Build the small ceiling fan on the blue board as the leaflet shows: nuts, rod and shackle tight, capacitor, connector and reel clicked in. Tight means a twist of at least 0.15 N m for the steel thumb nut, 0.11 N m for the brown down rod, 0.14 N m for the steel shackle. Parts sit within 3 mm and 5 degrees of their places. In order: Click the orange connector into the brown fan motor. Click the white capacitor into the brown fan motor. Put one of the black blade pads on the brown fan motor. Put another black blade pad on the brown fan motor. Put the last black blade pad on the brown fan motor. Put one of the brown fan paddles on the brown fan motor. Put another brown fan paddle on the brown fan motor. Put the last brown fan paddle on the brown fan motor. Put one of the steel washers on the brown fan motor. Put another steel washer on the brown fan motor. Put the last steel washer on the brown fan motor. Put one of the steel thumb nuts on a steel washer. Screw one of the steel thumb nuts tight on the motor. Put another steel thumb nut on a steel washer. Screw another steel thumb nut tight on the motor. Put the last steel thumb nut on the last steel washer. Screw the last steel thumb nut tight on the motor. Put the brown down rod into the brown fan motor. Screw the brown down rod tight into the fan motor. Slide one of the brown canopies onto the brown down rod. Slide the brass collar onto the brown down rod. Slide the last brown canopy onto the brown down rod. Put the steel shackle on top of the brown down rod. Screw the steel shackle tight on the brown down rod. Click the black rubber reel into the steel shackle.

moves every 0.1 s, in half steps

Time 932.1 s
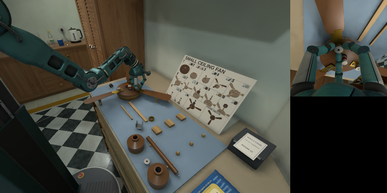C536 R488619443500600500409500459025t500480652i518510652m482511652e436572382

R500500500500508500500t500504498i496498498m504497498
R500500500500510500500t500510495i487493493m513493493
R500502500500536500500t500515492i481489488m519489488
R500502500500578500500t500514493i483490490m517490490
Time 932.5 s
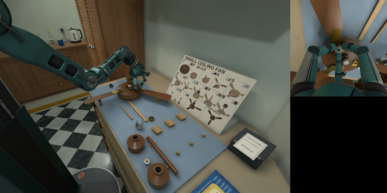C536 R488620444500600500404500473018t500483651i515509651m485509651e436571383

R500500500500608500500t500515493i481489489m519489489
R498500500500616500500t500517491i478487486m521488486
R500500500500608500500t500519489i475486483m524486484
R500500500500592500500t500521488i473484481m526485482
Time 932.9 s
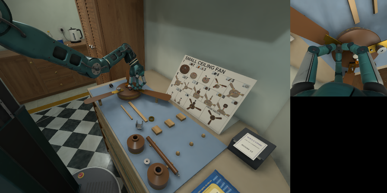C536 R488620443500600500413500549017t500483651i515509651m485508651e440560394

R498500500500582500500t500521488
R498500500500562500500
R498498500498532500500
hold
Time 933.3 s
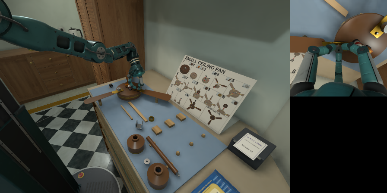C536 R488620443500600500443500582017t500484651i515509651m486508651e445547402

hold
hold
Rt500512494i484490491m515491491
R498498500500494500500t500501499i498499499m502499499
R498498500500490500500t500499500i501500500m499500500
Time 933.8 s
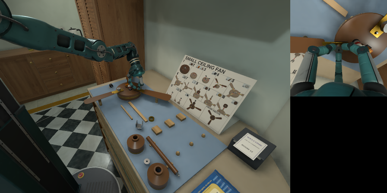C536 R488620443500600499442501581019t500483651i516509651m485509651e445547402

R500498500502482500500t500499500i501501500m499500500
R500498500502452500500t500499500i501501500m499501500
R500498500500422500500t500498500i502501500
R498500498500402500500t500498499i502501499m498501499
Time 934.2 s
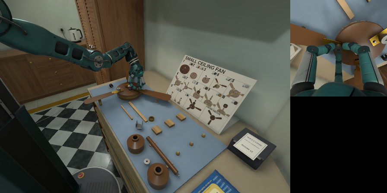C536 R488619444500600500418500558024t500480652i518510652m483510652e441558396

R500500500500390500500
R500500498500384500500m499501500
R502500498500380500500
R502500498502406498500t500498501i501501501m498501501
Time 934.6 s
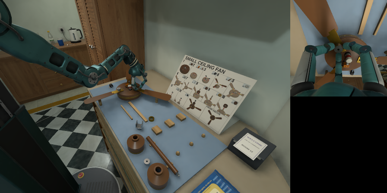C536 R487619444499600500401499489027t500479651i519511651m482511651e436571384

R502500500502454498500m498501501
Rt500497501i502501501m498501501
Rt500498501m498501501
hold
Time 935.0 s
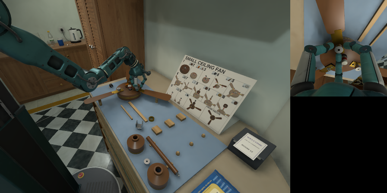C536 R488619444501600500409501459031t500476652i521512652m480512652e436573381

hold
R500500498500502500500t500502500i499499500m502499500
R500500498500504500500t500505500i497498500m504498500
R500500500500504500500m504497500
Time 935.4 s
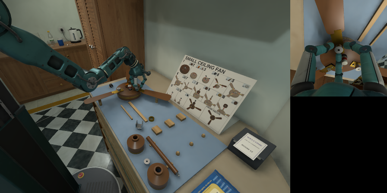C536 R488619443501600500408501460029t500477652i520512652m481511652e436573381

R500500500500506500500t500505500i497498500m504497500
R500500500500508500500t500504500i497498500m504498500
R500502500500518500500i497498501
R498502500500556502500t500501499i500500501m502499499
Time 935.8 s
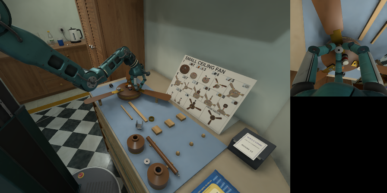C536 R488620444501600500406501467021t500482653i517510653m484509653e436572382

R498502498500596502500t500509496i490494495m512493494
R500502500498614500500t500516492i481489488m520489488
R500500502498614500500t500519490i479488486m522487485
R502500500500602498500t500518491i482489488m520488487
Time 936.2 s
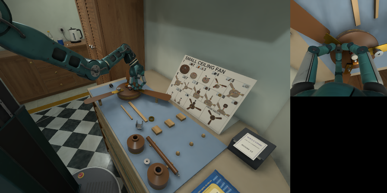C536 R487620444499600500409499541018t500482652i515509651m486508652e439562393

R502498500500586498500
R502498500500574500500t500519491i481489488m521488487
R502498500500548502500i481488488
hold
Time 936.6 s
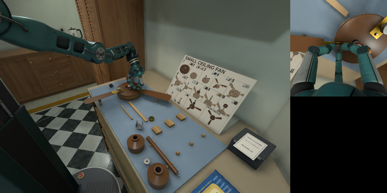C536 R487620444500600500440500580018t500482652i515509651m486508652e445548402

R500498498500504500500
Rt500518491i482489488m520488488
hold
Rt500514493i486491491m516490491
R502498498500498500500t500505498i494496497m506496497
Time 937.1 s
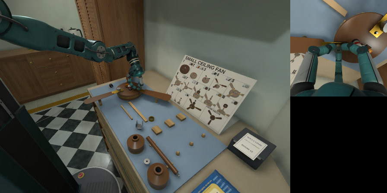C536 R487620444500600500443500582018t500482652i515509651m486508652e445547402

R502498498500496500500t500499500i501500500m499500500
R500498498500492500500t500499500
R500498498500484500500t500498500i501501500m499501500
R500498500500456500500t500498500i501501500m499501500
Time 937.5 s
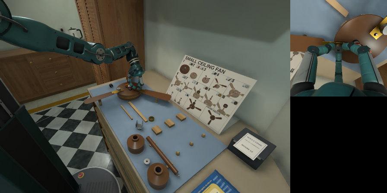C536 R487620443500600500438500578023t500480653i517510652m483510653e444550401

R500500500500424500500t500496500i504502500m496502500
R500500500500404500500t500496500i504503500
R500500498500390500500m496502500
R500500498500384500500i501501500
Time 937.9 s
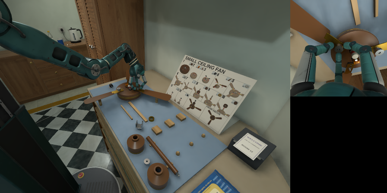C536 R488619444500600500406500534030t500476653i521512652m480511653e438565390

R500500498500382500500
R502500500500404500500
R502500500502450498500
hold
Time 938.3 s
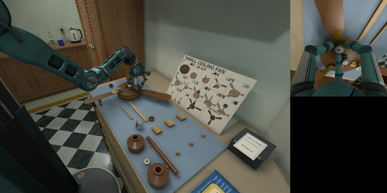C536 R488619443501600500409500459033t500475653i521512652m479512653e436572382

R498500500500498500500
hold
R500500500
Rt500505500i497498500m504497500
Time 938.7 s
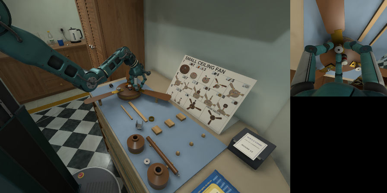C536 R488620444501600500409500458032t500476653i521512652m479512653e436573381

R500500498500504502500
Rt500505500i497498501m504497500
R500500500500506500500t500505500i496498501m504497500
R500500500500508500500i496498500
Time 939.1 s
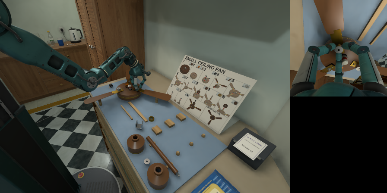C536 R488619444500600500408500462022t500482653i517510653m483510653e436572382

R500500500500510500500t500503499i496498498m505497498
R500502500500532500500t500509495i489494493m512493493
R498504498500572500500t500511494i487492492m515491491
R498502498500604500500t500510495i489494494m512493493
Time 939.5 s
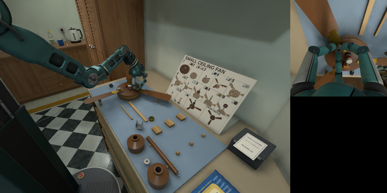C536 R488620444500600501400500498018t500483652i516509651m485509652e436570385

R500500500498616500500t500511495i488493494m513492493
R500500500498610500500t500515492i483490490m518490489
R498500500498594500500t500517491i480488488m520488487
R498500500500582500500t500517491i479488487m521488486
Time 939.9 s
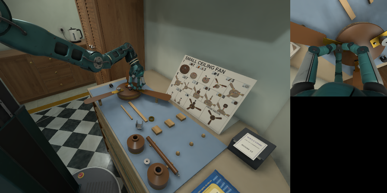C536 R488620443500600500426500567018t500484652i516509651m486508651e441557397

R498500500500566500500t500518490i478487486m522487486
R498498500500536500500m522487485
Rt500519490i477486485m523487485
hold
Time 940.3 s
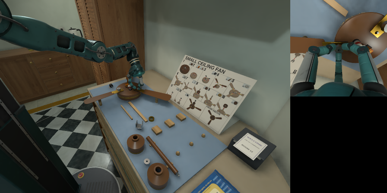C536 R488620443501600500443500582017t500484651i516509651m486508651e445547402

hold
R498498500500498502500t500512494i485491492m515491492
R498498500500494500500t500502499i497498499m503498499
R498498500500490500500t500499500i501500500m499500500
R498498500500482500500t500499500i501501500
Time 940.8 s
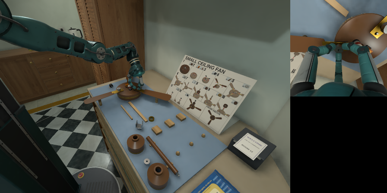C536 R488620443500600500440500580020t500482652i517510652m484509652e445549401

R498498500500452500500t500499499i502501499m499501499
R498500500500422500500t500498499m499501499
R500500498500402500500t500497500i503502500m497502500
R500500500500390500500t500497500i502501500
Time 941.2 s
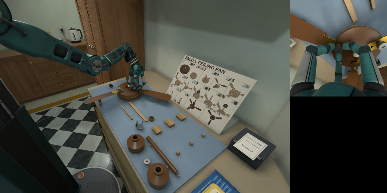C536 R487620444500600500409500542025t500479652i519511651m482510651e439562393

R500500498500382500500
R502500498500382500500t500498500i501500500
R502500498502408498500i501501501m498501501
R502500500502454498500t500499501
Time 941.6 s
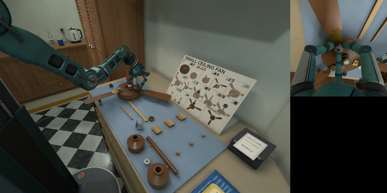C536 R487619444500600500407500464030t500476652i520512651m480511652e436572382

Rt500499501
hold
hold
hold
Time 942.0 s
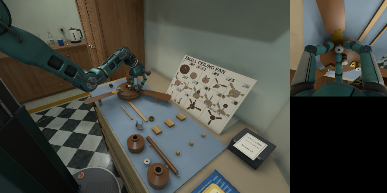C536 R488620444501600500409501458032t500475653i521512652m479512653e436573381

R500500498500502500500t500503500i498499500m503499500
R500500498500504500500t500505500i496498500m504497500
R500500500500506502500t500505500
R500500500500506502500t500505500i496498500m505497500
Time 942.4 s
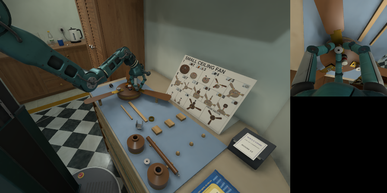C536 R488620443500600500408500461024t500480653i518511652m483510653e436572382

R500500500500508500500t500504500i496498500
R500500500500518500500t500506497i493496496m508495496
R498502500500556500500t500514493i483490490m518490489
R498504500500596500500
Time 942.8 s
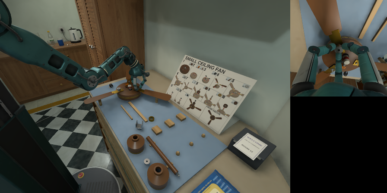C536 R488620443500600500402500480019t500482652i516509652m485509652e436571384

R498502500498614500500t500512494i486492492m515491491
R498500500498616500500t500513493i484491491m517490489
R500500500498602500500t500516492i481489489m520488487
R500500502500586500500t500517491i479488487m522487486
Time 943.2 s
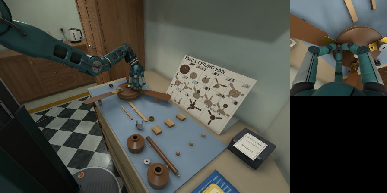C536 R488620443500600500417500556018t500483652i515509651m485509652e441558396

R500500502500574500500t500519490i477487485m524486484
R500498502500548500500
R500498502498520500500
Rt500518490i478487486
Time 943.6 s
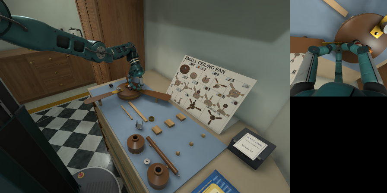C536 R488620443500600500442500582018t500483652i515509651m485509652e445547402

hold
Rt500515492i482490489m519489488
R500498502502498500500t500506497i493496496m508495496
R500498502502496500500t500499500i501500500m499500500
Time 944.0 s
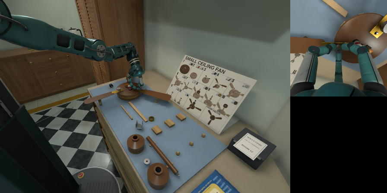C536 R488620443500600500443500582018t500483652i516509651m485509652e445547402

R500498502500492500500t500499500
R500498500500484500500t500499500i501501500m499501500
R500498500500456500500t500499500i501501500m498501500
R498500500500424502500t500497500i503502500m497502500
